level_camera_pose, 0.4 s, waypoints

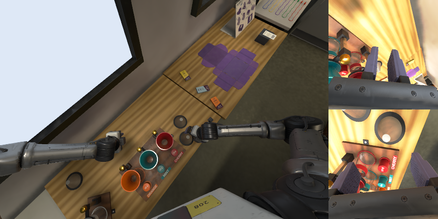R 181 772 134, -20 98 8, 86 21 -46, 94. L -237 684 107, -3 91 41, -7 -41 91, 21. Base. Head -20 69. Camera 962, 0 93 36, 100 0 0
R545693284480598508586521454094 L441671277497591541493459591021 B500500500 E500500

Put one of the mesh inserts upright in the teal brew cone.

R545728284487599511576517437094 E501500
